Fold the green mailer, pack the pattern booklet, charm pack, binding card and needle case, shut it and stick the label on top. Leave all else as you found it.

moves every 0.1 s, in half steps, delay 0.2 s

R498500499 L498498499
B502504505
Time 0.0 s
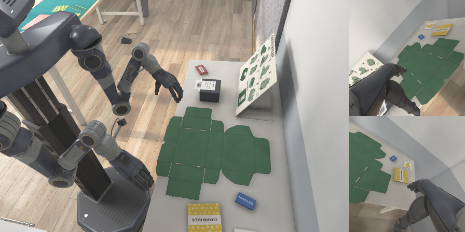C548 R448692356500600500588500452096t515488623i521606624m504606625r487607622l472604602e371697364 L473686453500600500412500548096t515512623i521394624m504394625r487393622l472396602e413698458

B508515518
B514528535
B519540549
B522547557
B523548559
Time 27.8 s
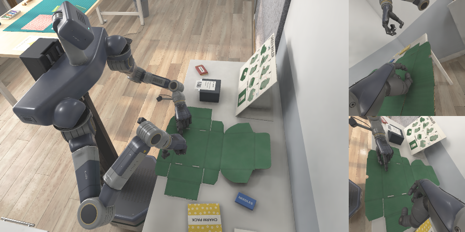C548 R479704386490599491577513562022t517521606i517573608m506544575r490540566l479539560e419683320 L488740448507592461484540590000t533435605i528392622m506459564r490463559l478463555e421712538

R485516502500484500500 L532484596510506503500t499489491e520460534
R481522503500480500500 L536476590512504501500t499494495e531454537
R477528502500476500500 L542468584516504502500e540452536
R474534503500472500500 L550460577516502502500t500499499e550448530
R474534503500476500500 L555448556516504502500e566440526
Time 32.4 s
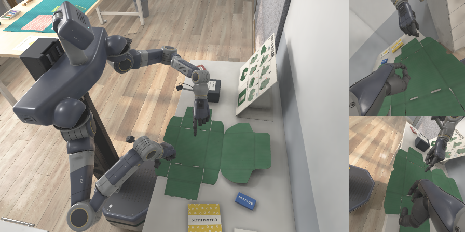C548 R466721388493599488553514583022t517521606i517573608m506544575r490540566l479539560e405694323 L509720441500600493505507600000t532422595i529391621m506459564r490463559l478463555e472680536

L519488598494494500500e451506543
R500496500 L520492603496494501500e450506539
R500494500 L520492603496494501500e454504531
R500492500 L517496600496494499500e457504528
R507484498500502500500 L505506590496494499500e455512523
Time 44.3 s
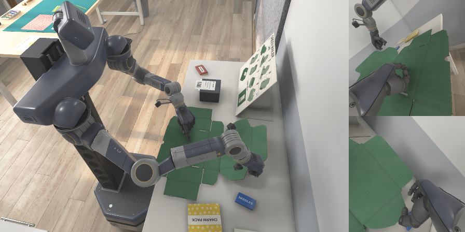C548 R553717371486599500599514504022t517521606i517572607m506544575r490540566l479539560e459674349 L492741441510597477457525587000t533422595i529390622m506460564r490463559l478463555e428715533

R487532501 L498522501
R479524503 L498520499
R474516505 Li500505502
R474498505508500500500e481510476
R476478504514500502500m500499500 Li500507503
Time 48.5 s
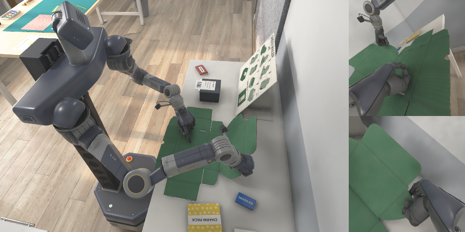C548 R544718374486598513599513505000t518540604i519557606m506545563r490543556l478542551e452681343 L492743440513595473456530585000t533422595i529388620m506460564r490463559l478463555e426716533

R454458510501500490500 Li498521506
R452458510501502488500e461510467
R449462511502502484500e457514468 Li498521506
R445464512501502480500t503521485i504482488e452524471 Li498522506
R443468514502502478500e448530476
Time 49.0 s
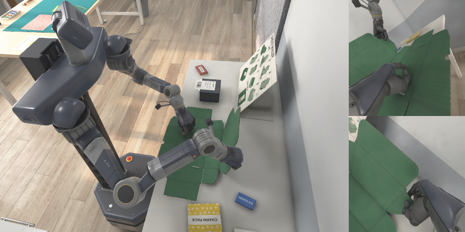C548 R533708377495599513600504503000t518540605i519555606m506545563r490543556l478542551e445683336 L493743440513595472456531585000t533422595i529389621m506460564r490463559l478463555e425716533

R441472513502502478500e447534482
R438478515502500476500e442540486 Li498522505
R438484515502500476500e437544489
R436490516502496476500
R444492514501494480500
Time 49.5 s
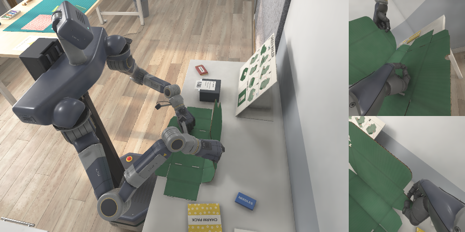C548 R516701381520597514598479501000t518541606i519555607m506545563r490543556l478542551e426694329 L493743440513595472456531584000t533422595i529390621m506460564r490463559l478463555e425716533

R471496509501496490500
hold
R499500502
Rt504521483i504481487
R491502504501496496500
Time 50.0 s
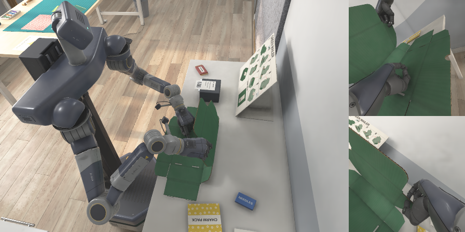C548 R509699382530594515595469503000t518541606i519555607m506545563r490543556l478542551e418701330 L493743440513595472456531584000t533422595i529390621m506460564r490463559l478463555e425716533

R471506507504490486500
R456510511503484480500
R447512513504482478500e403548530
R444516514505482481500e397544537
R444520514505482483500e396534541
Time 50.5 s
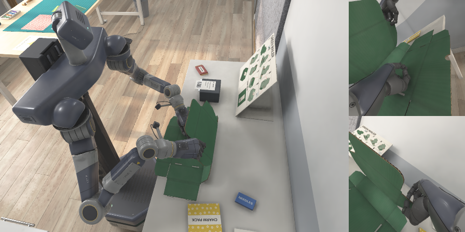C548 R503701384540590520590458510000t519541606i519555607m506545563r490543556l478542551e408707333 L493743440513595472456531584000t533422595i529390621m506460564r490463559l478463555e425716533

R446522515505482483500e398516535
R448524515506482487500e402494517 Li499521505
R457524513505486491500e423478500
R477516508e462482494
R494510507e493492494
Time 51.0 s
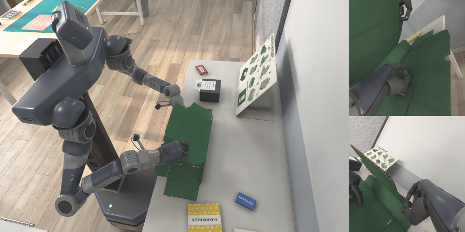C548 R489705388552580530579442520000t520540607i519555607m506545563r490543556l478542551e379714343 L493743440513595472456531584000t533422595i529390621m506460564r490463559l478463555e425716533

R501506504e504496493
Re506498493
hold
hold
R525496500496504514500t500515490i502488494
R550484493494514523500t500503498i500497499
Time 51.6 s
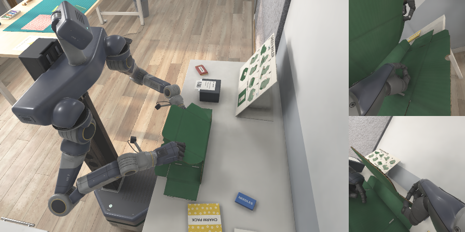C548 R487706388553579532577440521000t520540607i519555607m506545563r490543556l478542551e373712343 L493743440513595472456531584000t533422595i529390621m506460564r490463559l478463555e425716533

R561480489494520530500t500499500i500501500e633494461
R566474486494522530500t500498500i499503500e641458438
R571472484493520527500t501497499i500504500e640438442
R571478482494518530500t500493499i499506500m500500502r500499501l500499501e630426456
R571486484496514532500t499486500i498516500m500499506r500499502l500500503e615422471
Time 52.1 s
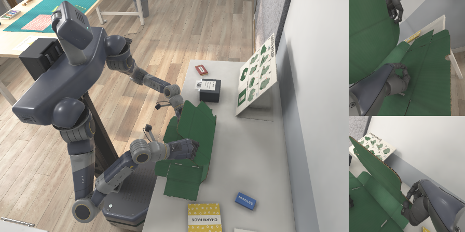C548 R500701385538590521590459512000t519538607i519558607m506545563r490543556l478542551e399711336 L493743440513595472456531584000t533422595i529390621m506460564r490463559l478463555e425716533

R568490485496510532500t498487500i498516500r500498506l500499503e603424486 Li499522506
R564484484496508530500t498490501i499510500m500500506r500499504l501498506e590428495
R560474485497506526500t498495500m500500506r501497504e582428503
R554460485497500518500i500499501r500498503l500500503
R543450485497492512500i500498501r500499503l500500502 Li498522505
